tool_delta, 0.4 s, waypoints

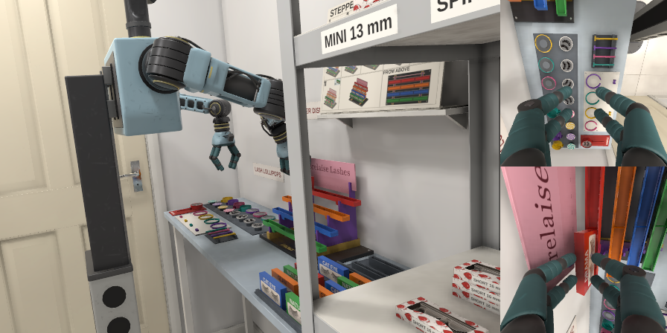R 155 234 1359, 38 91 18, -83 42 -38, 20, tips 19 -18 131, 19 18 131, -19 18 131, -19 -18 131. L -111 207 1499, 1 100 0, -91 1 -42, 32, tips 19 24 131, 19 -24 132, -19 -25 132, -19 24 131. Base. Camera 451, -1 14 99, 100 9 0

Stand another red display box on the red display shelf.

R544545468500500500502t500498500i500501500m500501500r500498500 L500500500500500500499t500500500i500500500m500500500r500500500 B499500500
